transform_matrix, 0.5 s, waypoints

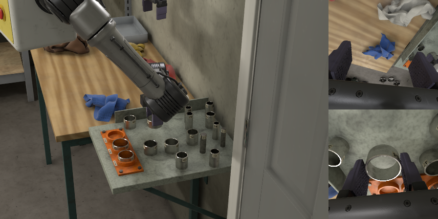R 379 -81 73, 1 0 -100, -20 -98 0, 53. L 563 239 329, 0 0 -100, 0 -100 0, 94. Camera -450 -1513 1057, 45 74 -50, 86 -51 1
right matrix: 0.979 -0.203 0.005 0.379 -0.203 -0.979 0.001 -0.081 0.005 -0.002 -1.000 0.073; gripper: 0.053
left matrix: 1.000 0.001 0.000 0.563 0.001 -1.000 -0.001 0.239 0.000 0.001 -1.000 0.329; gripper: 0.094

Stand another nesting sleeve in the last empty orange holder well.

right matrix: 0.979 -0.204 0.003 0.267 -0.204 -0.979 0.002 -0.049 0.002 -0.002 -1.000 0.073; gripper: 0.042
left matrix: 1.000 0.001 0.000 0.563 0.001 -1.000 0.000 0.239 0.000 0.000 -1.000 0.329
